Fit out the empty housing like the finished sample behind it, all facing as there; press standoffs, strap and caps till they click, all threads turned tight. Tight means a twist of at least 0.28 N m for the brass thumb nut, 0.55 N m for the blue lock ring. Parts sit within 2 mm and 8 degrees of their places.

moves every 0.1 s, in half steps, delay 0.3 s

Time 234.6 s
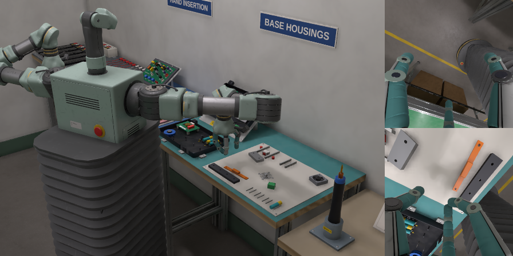C525 R530713634503600502419504442035t500439646i508502646m493502646e554639566 L347666704500600500600500509142t500582647i571459647m429459647e288637681

R550498386499500498500
R550498386e427506385
R550498386
R550498386
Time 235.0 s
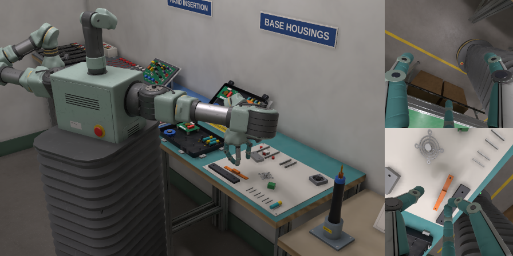C525 R541713611503600502419504441035t500439646i508502646m493502646e544639540 L347665704500600500600500509142t500582647i571459647m429459647e288637681

R550498386
R550498386e428492431
R551500387e434490441
R551504390e442494453
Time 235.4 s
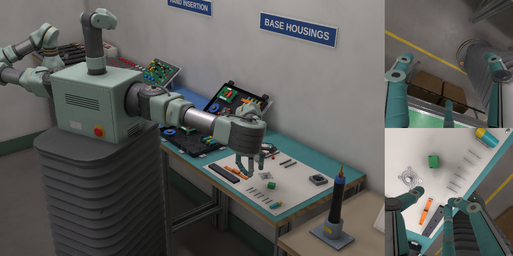C525 R549713592503600503419504442035t500439646i508502646m493502646e529639522 L347665704500600500600500509142t500582647i571459647m429459647e289637681

R543518404e457496467
R533532422e473502481
R518538452e485508490
R507534477e496512498
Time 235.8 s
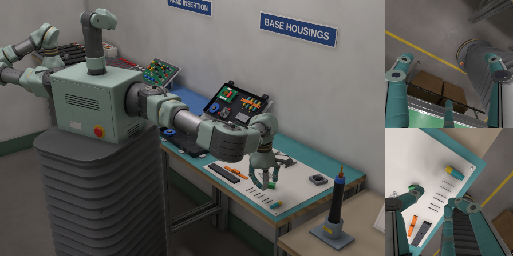C525 R559714571503600503419504442035t500439646i508502646m493502646e518638513 L347665704500600500600500509142t500582647i571459647m429459647e289637681

R501520495
hold
hold
hold
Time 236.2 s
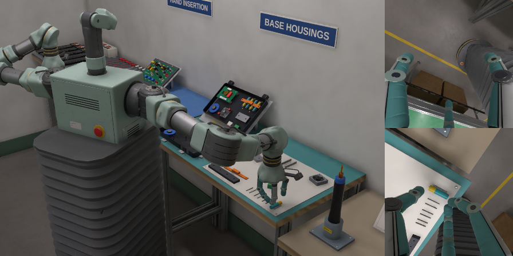C525 R562721563503600502419504441035t500439646i508502646m493502646e516640512 L347665704500600500600500509142t500582647i571459647m429459647e289637681

hold
hold
R498498501
hold
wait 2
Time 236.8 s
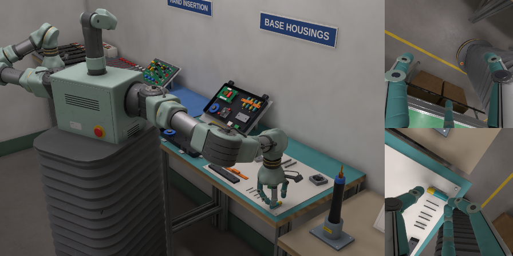C525 R562721563503600502419504441035t500439646i508502646m493502646e516640512 L347665704500600500600500509142t500582647i571459647m429459647e289637681

Rt500498500i499502500m500502501
hold
hold
Rt500498500
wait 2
Rt500499500
Rt500499500
Rt500499500
Rt500499500
Rt500499500
Rt500499500
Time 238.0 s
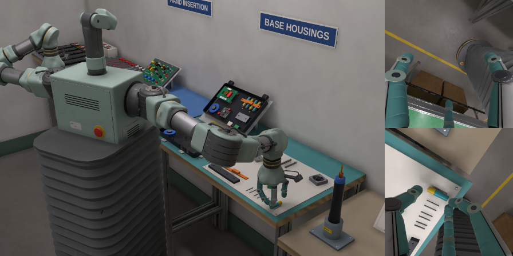C525 R562721563503600502419504441039t500434647i507504647m493504647e517640512 L347665704500600500600500509142t500582647i571459647m429459647e289637681

Rt500499500
R497500499t500499500
R497506499500498500500t500499500
R497514499t500499500
R497520499t500499500
R497520499t500499500
R499514498t500499500
Rt500499500
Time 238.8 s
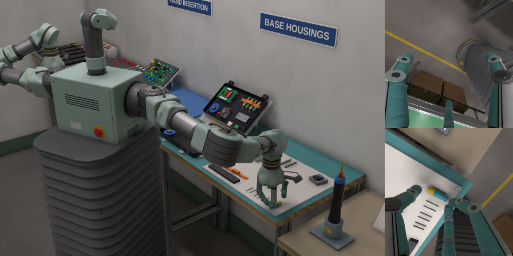C525 R562724563503600502419504441039t500433647i507504647m493504647e517640512 L347665704500600500600500509142t500582647i571459647m429459647e289637681

Rt500499500
hold
hold
Rt500506501
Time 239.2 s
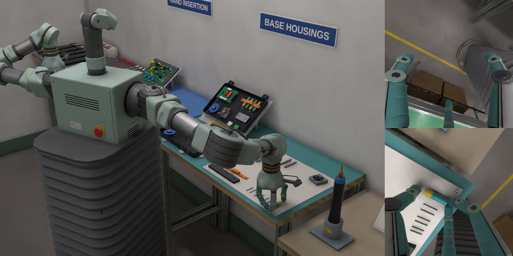C525 R562726563503600502419504441040t500432647i507504647m493504647e517641512 L347665704500600500600500509142t500582647i571459647m429459647e289637681

hold
Rt500506501
Rt500506501
Rt500506501
Rt500506501
Rt500506501
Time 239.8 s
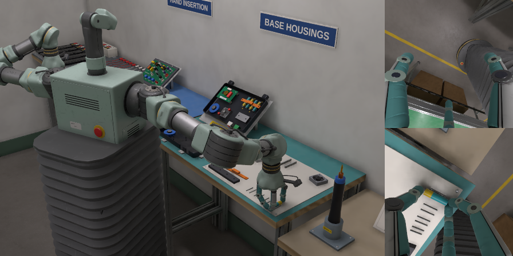C525 R562726563503600502420504441036t500439648i507504647m493504647e517641512 L347665704500600500600500509142t500582647i571459647m429459647e289637681

Rt500506500
Rm499499499
Ri498497499
Ri498496498m499497499
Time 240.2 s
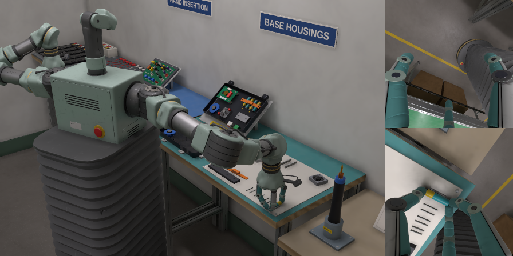C525 R562726563503600502420504441034t500443649i507505647m493505647e517641512 L347665704500600500600500509142t500582647i571459647m429459647e289637681

Rm501496499
Ri499497499
R499496498
R499486498
